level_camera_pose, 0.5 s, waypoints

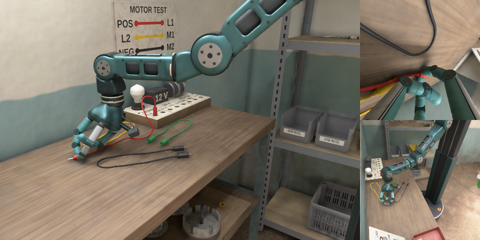R -250 350 690, -51 77 -39, -61 -64 -46, 21, tips 0 29 105, 12 7 150, -11 6 150. Base. Camera 359, 0 34 94, 100 -1 0
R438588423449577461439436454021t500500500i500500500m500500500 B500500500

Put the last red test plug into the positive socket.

R446570431428569487455441433006i481489487m518489487
